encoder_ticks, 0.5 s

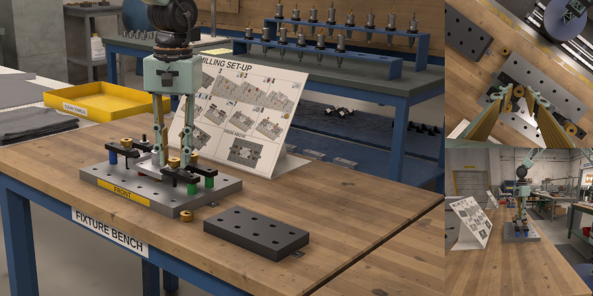R joints 5 41 102 0 37 147, 809 -61 958, 0 0 -100, -47 88 0, 38. Torso joints 159. Camera -124 -1056 1436, 70 63 -32, 67 -74 1
2099,2519,3204,2051,2472,3722,38,159

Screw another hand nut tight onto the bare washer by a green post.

2099,2519,3203,2048,2472,3194,38,159
